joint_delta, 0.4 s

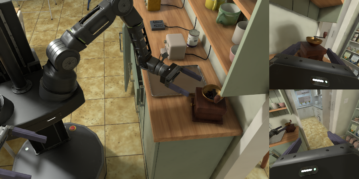R joints -22 -8 -19 147 94 32 36, 445 -17 1072, 55 76 -35, 82 -56 6, 110. L joints 96 34 15 114 113 75 7, 350 673 914, 93 38 -2, 38 -93 0, 110. Torso joints 534. Camera 852 70 1692, -58 34 -74, 51 86 0

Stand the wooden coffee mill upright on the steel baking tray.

R500500500500499500501500 L496528560454519437492500
